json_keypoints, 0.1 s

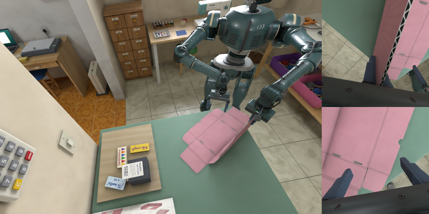R 468 -66 910, 36 1 -93, 3 -100 0, 100. L 601 108 1023, 0 0 -100, -50 -87 0, 2. Base. Camera 1156 -134 1727, -57 -27 -78, -34 94 -8
{"right": {"points": [424.7, -67.4, 1021.6, 466.3, -5.7, 910.0, 470.0, -125.5, 909.5]}, "left": {"points": [600.2, 108.8, 1142.6, 594.9, 98.8, 1022.6, 606.1, 118.2, 1022.6]}, "base": [0.0, 0.0, 0.000]}

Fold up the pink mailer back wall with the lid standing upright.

{"right": {"points": [426.7, -53.9, 1029.2, 466.0, 6.3, 916.0, 466.6, -113.6, 915.8]}, "left": {"points": [606.2, 109.3, 1141.6, 600.0, 102.3, 1021.6, 612.8, 117.7, 1021.7]}}
